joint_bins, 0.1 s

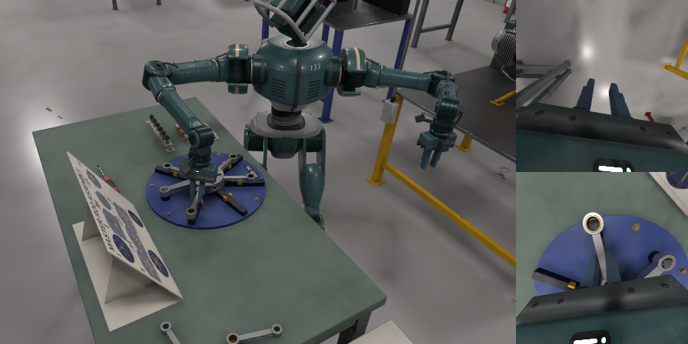R joints 108 56 -119 97 -93 71 51, 509 -339 66, 17 -10 -98, -19 -98 7, 14. L joints 84 79 -74 102 91 -100 40, 409 429 140, 0 0 -100, -28 96 0, 28. Torso joints 405. Base. Camera 1544 -217 955, -80 5 -60, 3 100 4

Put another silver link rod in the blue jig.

127 128 128 128 127 127 129 0 128 128 128 128 128 128 128 64 128 128 128 128
